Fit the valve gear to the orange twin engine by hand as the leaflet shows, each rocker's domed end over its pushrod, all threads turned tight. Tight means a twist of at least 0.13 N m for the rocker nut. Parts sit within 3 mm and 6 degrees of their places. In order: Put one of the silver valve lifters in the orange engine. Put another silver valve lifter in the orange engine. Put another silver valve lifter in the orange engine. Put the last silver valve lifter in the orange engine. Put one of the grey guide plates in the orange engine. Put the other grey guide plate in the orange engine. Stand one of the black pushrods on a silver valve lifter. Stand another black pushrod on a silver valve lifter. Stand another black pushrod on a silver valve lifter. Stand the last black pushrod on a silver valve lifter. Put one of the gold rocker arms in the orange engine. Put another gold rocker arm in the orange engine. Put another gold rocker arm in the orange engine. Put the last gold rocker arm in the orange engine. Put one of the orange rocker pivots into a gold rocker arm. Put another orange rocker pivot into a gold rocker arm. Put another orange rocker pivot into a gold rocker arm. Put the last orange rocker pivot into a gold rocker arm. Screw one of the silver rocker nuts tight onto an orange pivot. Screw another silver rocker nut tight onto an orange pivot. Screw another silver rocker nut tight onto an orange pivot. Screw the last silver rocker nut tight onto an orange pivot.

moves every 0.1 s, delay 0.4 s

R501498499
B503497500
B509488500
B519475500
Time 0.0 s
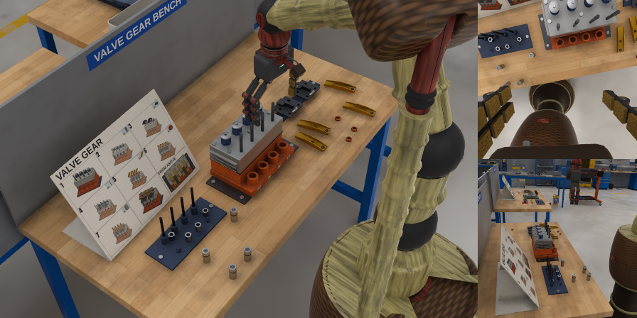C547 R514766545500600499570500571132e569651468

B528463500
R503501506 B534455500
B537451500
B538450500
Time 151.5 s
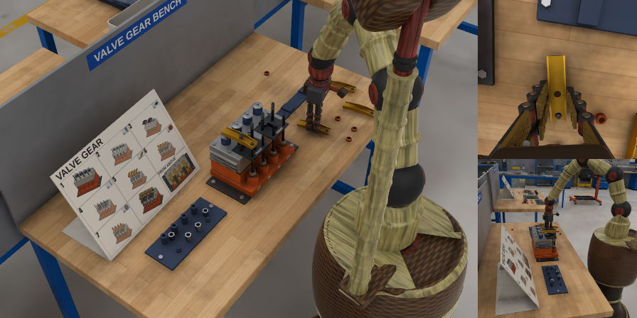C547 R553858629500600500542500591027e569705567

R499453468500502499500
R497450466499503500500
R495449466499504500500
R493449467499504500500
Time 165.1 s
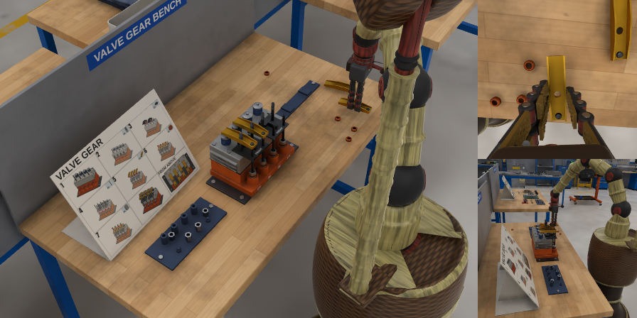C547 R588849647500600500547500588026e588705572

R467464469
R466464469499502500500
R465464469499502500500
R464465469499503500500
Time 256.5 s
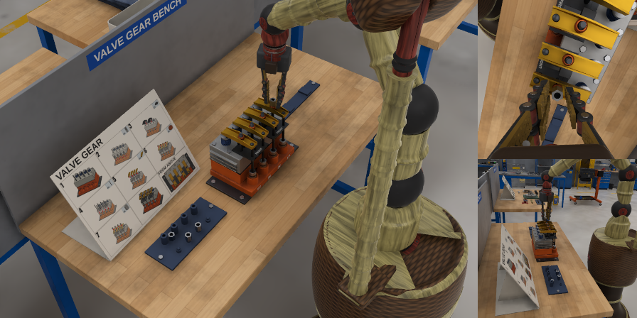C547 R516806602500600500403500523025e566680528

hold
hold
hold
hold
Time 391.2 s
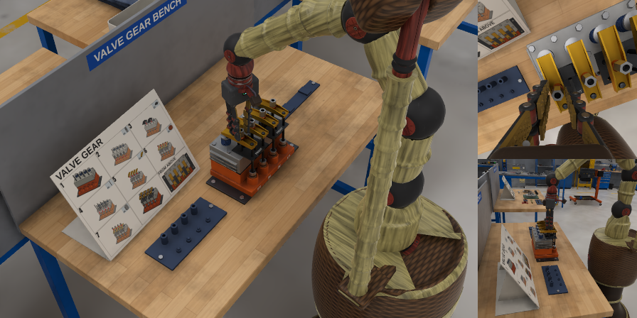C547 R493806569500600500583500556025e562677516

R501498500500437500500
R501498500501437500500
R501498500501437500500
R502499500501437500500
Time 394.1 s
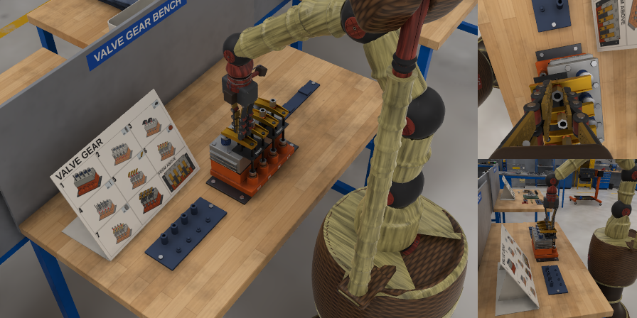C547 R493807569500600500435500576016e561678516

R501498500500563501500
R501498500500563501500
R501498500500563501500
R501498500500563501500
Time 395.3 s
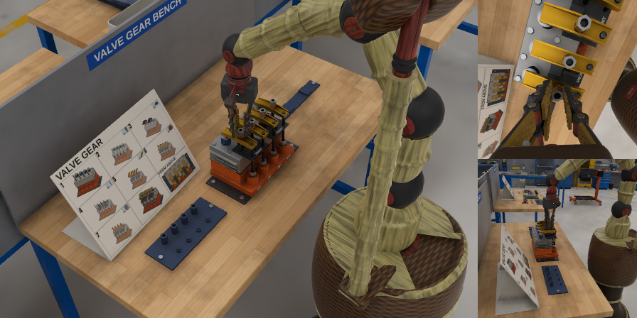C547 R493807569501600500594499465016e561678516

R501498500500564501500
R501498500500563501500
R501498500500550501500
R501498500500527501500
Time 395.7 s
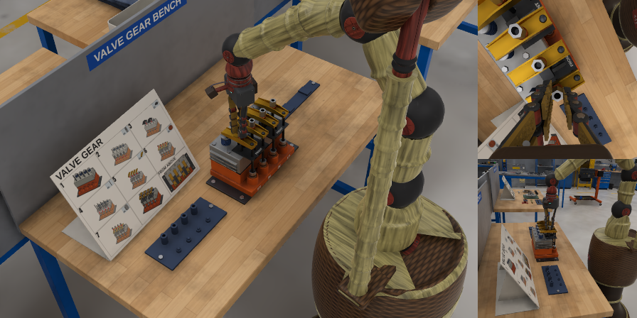C547 R493807569501600500534500406016e561678516

hold
hold
hold
R501498500500500501510
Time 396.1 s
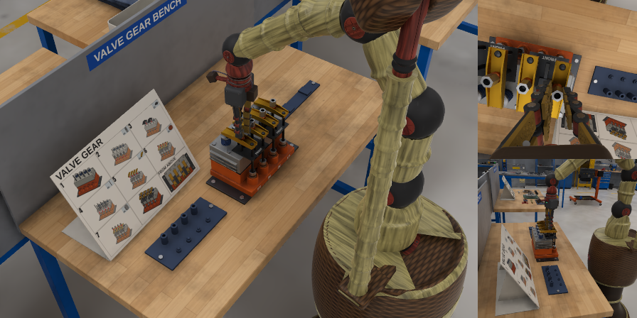C547 R493807569501600500463500407016e561678516

R501498500500500501508
hold
hold
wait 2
R502499500500487500500
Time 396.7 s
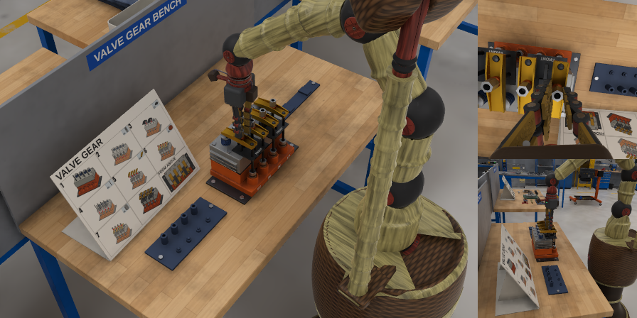C547 R493807569501600500457500410017e561678516

R502499500501464500500
R502498500501445500500
R501498499500438499500
R501498500500437499500
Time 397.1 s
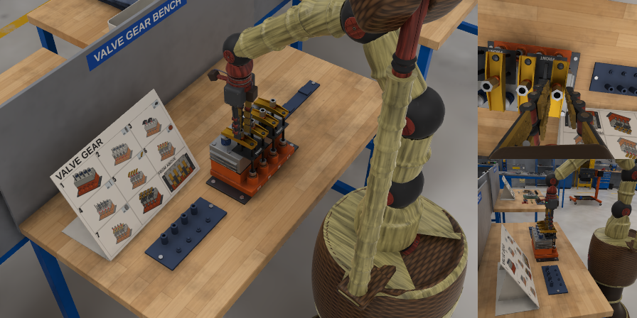C547 R493807569500600500457500410025e561678516

R501499500500437500500
R502499500500437500500
R502498500500437500500
R502498500500437500500
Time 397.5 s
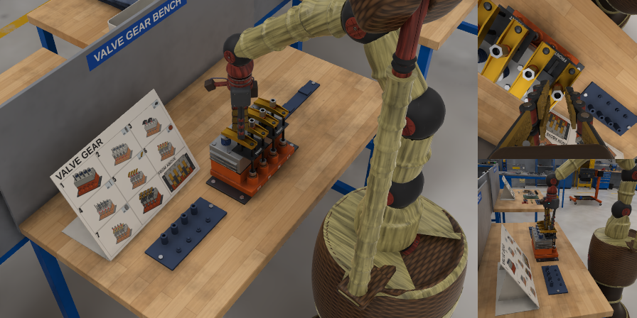C547 R493806569500600500519500402024e562678516

R501498500500437500500
R502499500501437500500
R501499500501437500500
R502499500500437500500
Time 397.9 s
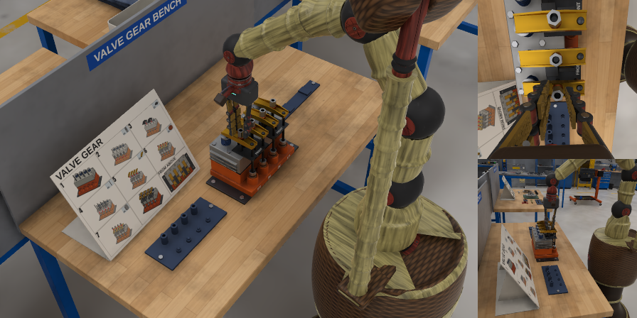C547 R493807569500600500587500451025e562678516

R501498500500437499500
R501498500501437499500
R501498500501437500500
R502499500500437500500
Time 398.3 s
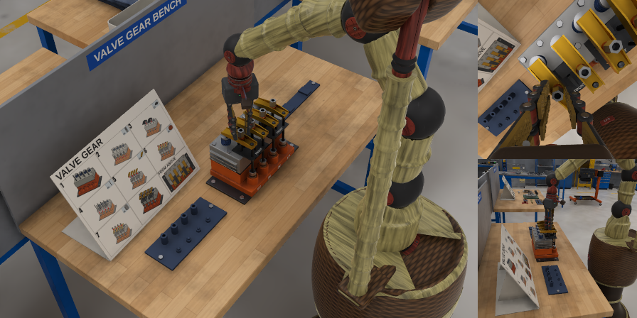C547 R493807569500600500597500525025e562677515

R502499500500437500500
R502499500500437500500
R501498500500437500500
R501498500501437500500
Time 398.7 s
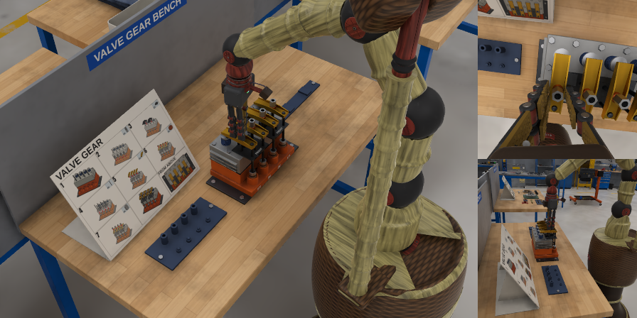C547 R493807569500600500532500595025e562678516

R501498500501437500500
R502498500501437500500
R502498500500437499500
R502499500500450500500
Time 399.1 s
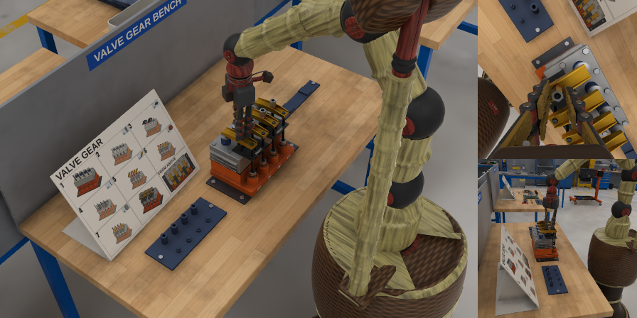C547 R493807569500600499458501591024e561678516

R501499500500473500500
hold
hold
hold
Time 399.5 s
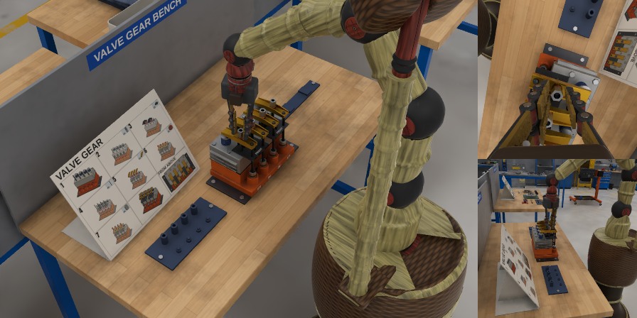C547 R493807569500600500403500526024e561678516

R502498500500500500484
hold
hold
hold
hold
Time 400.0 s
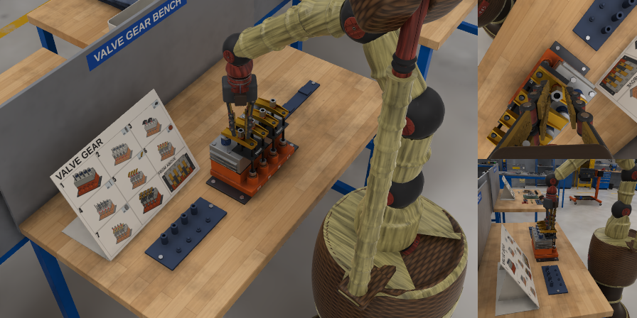C547 R493807569500600500400500491025e561678516

hold
hold
hold
R501499500500513500500
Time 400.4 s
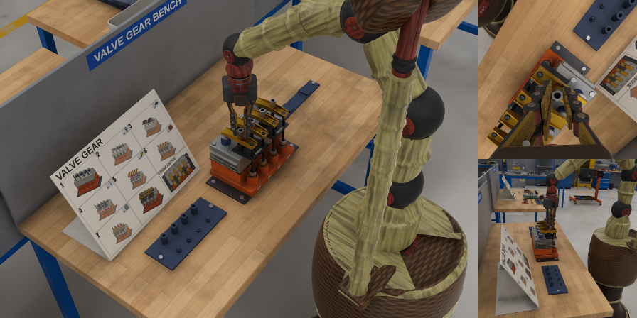C547 R493807569501600500400500491017e561678516

R501499500500537501500
R501499500500555501500
R501499500500562501500
R501499500500563501500
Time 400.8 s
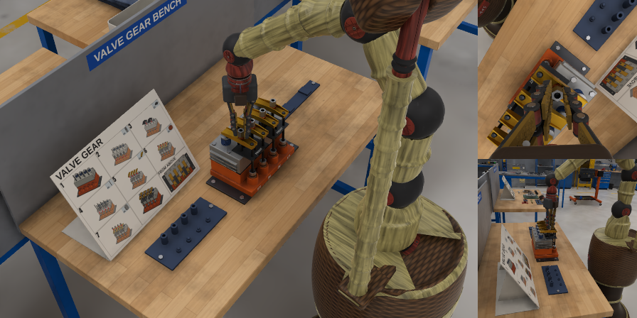C547 R493807569501600500400500491016e561678516

R501499500500563501500
R501499500500563501500
R501499500500563501500
R501499500500563501500
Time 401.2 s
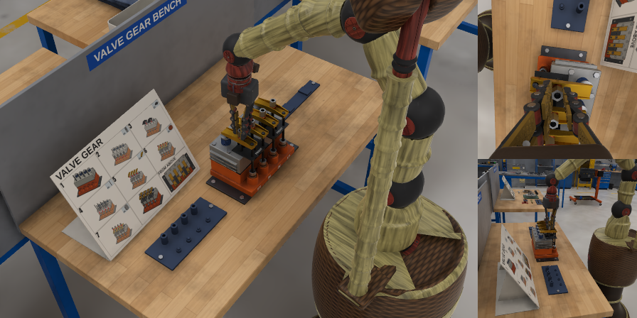C547 R493807569501600500415500552016e561678516

R501499500500563501500
R501499500500563502500
R501499500500563502500
R501499500500563501500
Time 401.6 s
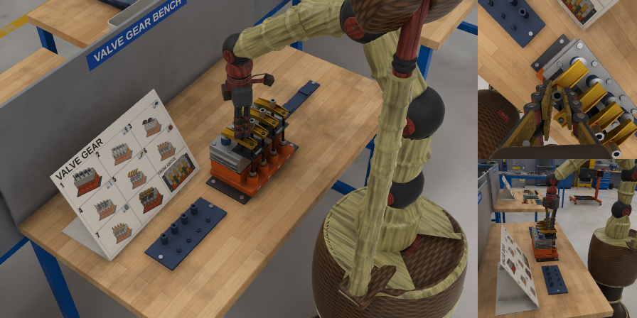C547 R493807569501600500475500597016e561678516

R501499500500563501500
R501499500500563501500
R501499500500563501500
R501499500500563501500
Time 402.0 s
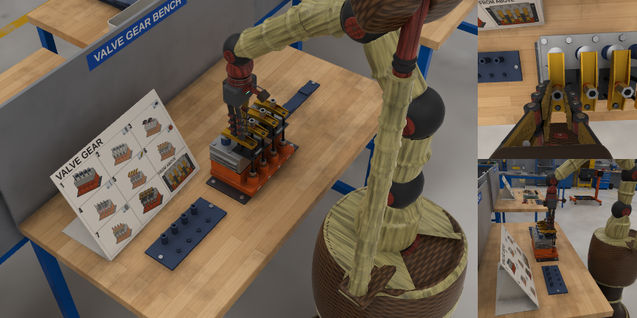C547 R493807569500600500567500575016e561678516

R501499500500563501500
R501499500500563501500
R501499500500563501500
R501499500500563501500
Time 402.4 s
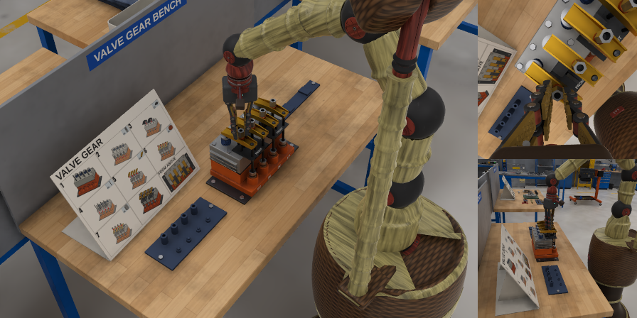C547 R493807569500600500600500508016e561678516

R501499500500563501500
R501499500500563501500
R502499500500563501500
R502499500501550501500
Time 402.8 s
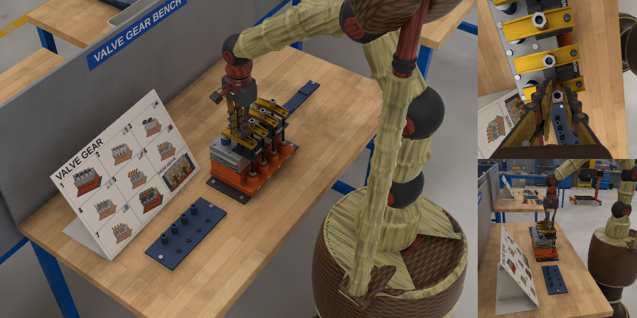C547 R493807569501600500570499429016e561678516

R501499500501527501500
hold
hold
hold
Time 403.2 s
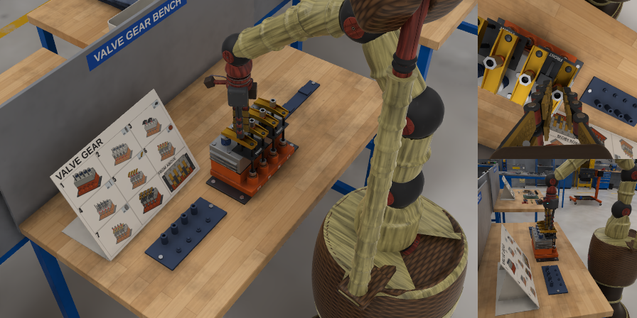C547 R493807569501600500480500402016e561678516

R501499500500500501510
R501499500500500501508
hold
hold
hold
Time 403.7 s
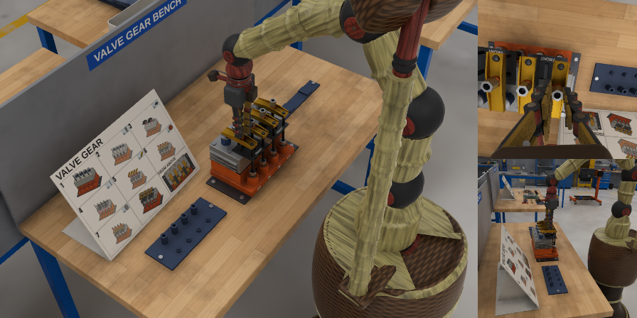C547 R493807569501600500457500410016e561678516

hold
R502498500
hold
R502498500500487500500
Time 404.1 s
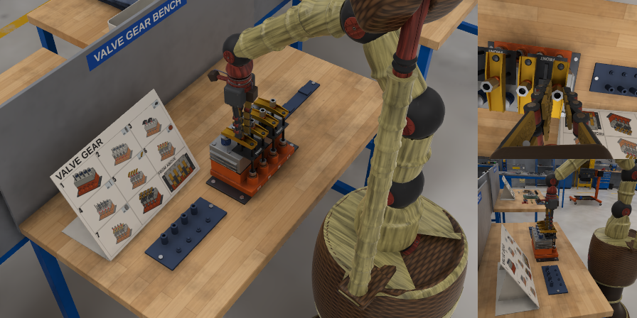C547 R493807569500600500457500410017e561678516

R502499500500465500500
R501499500501447500500
R502498500501441500500
R502498500500440499500
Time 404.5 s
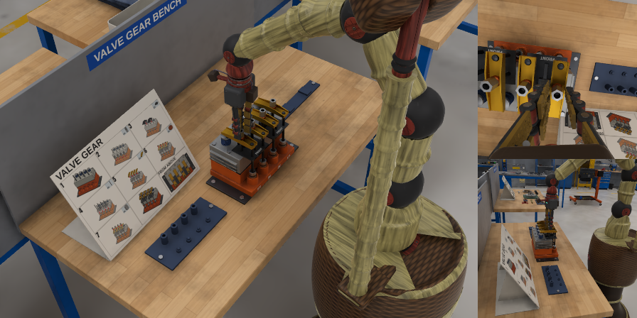C547 R493807569500600500457500410024e561678516

R502498500500440499500
R501499500500439500500
R501498500500439500500
R502499500500440500500
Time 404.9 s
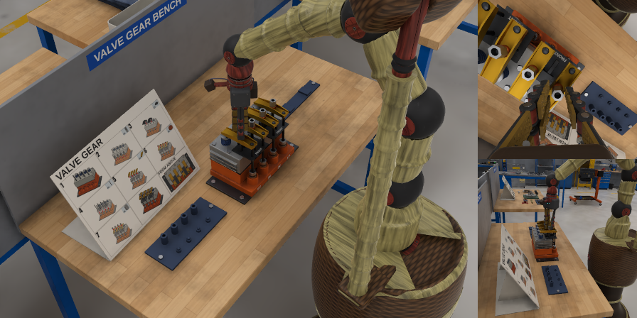C547 R493807569500600501517501401024e562678516

R501499500501440500500
R502499500501440500500
R502498500500439500500
R502498500500440499500
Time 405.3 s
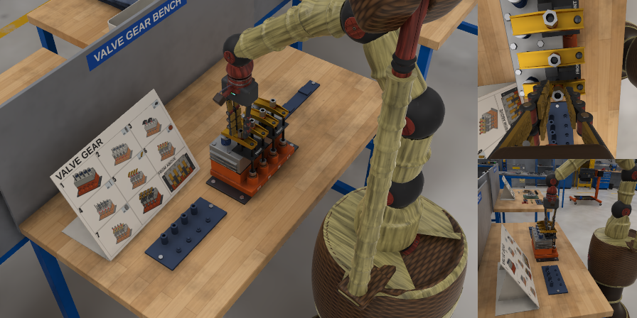C547 R493807569500600500585500447024e561678516

R501498500500440499500
R501499500501440500500
R501499500500439500500
R502498500500439500500
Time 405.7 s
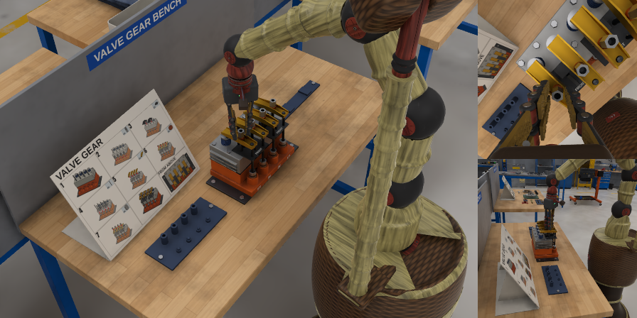C547 R493807569500600500596500527024e562678516

R502498500500440500500
R501498500501440500500
R501499500501440500500
R501498500500452500500
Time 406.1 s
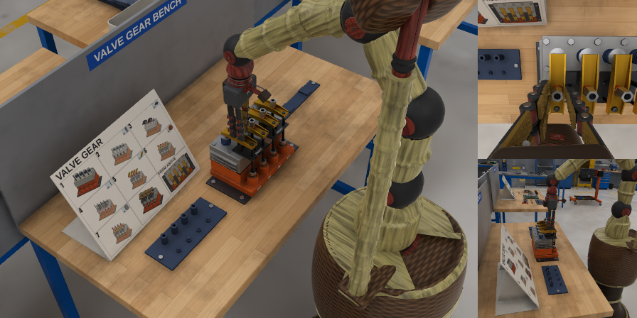C547 R493807569500600500544500590024e561678516

R502499500500474500500
hold
hold
hold
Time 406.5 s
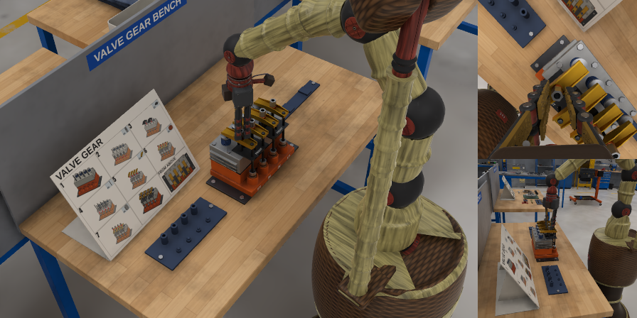C547 R493807569500600500473500596024e561678516

R501498500500500500476
hold
hold
hold
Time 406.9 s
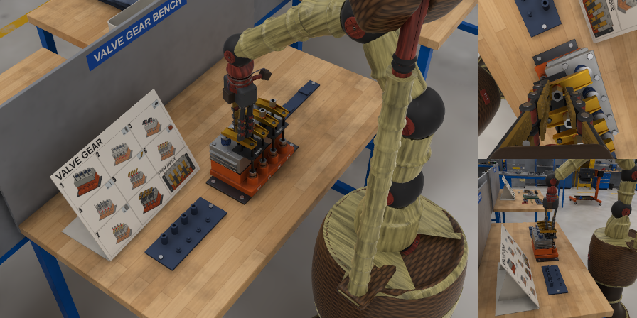C547 R493807569500600500443500582024e561678516

hold
hold
hold
hold
R502498500500513500500
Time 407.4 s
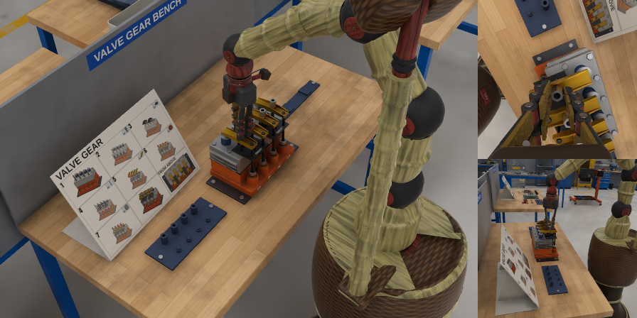C547 R493807569500600500443500582021e561678516

R502498500500535500500
R502498500500552500500
R502498500500559501500
R502498500500560501500
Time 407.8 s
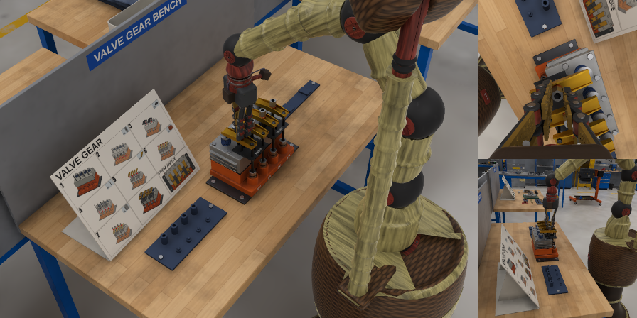C547 R493807569500600500443500582016e561678516

R502498500500560501500
R502498500500560501500
R502498500500561501500
R502498500500561501500
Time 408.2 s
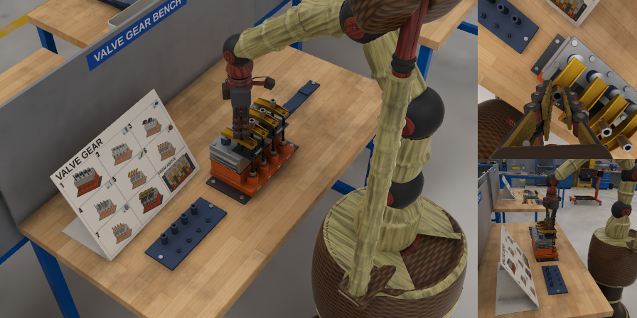C547 R493807569500600500500500600016e561678516

R501498500499560501500
R502498500499560501500
R502498500500560501500
R502498500500560501500
